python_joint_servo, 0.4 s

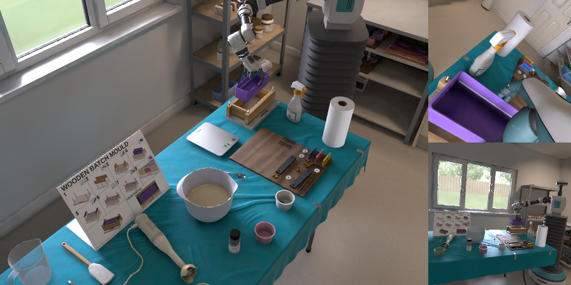R joints -2 73 97 103 -69 -59, 385 -457 200, -1 -2 -100, 51 86 -3, 75, tips 15 3 125, 24 93 126, 7 94 125, -10 43 56, -22 42 51. Torso joints 407. Base. Camera 2247 -484 1434, -74 -7 -67, -9 100 0
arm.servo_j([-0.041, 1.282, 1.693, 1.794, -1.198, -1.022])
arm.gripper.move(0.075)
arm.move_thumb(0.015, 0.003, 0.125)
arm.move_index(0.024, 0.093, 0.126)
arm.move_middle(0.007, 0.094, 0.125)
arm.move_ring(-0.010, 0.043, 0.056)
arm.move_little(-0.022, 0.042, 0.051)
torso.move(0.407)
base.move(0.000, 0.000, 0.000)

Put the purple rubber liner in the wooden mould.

arm.servo_j([-0.010, 1.145, 1.642, 1.672, -1.246, -1.056])
arm.gripper.move(0.061)
arm.move_thumb(0.016, 0.013, 0.125)
arm.move_index(0.023, 0.088, 0.126)
arm.move_middle(0.006, 0.089, 0.125)
arm.move_ring(-0.010, 0.042, 0.057)
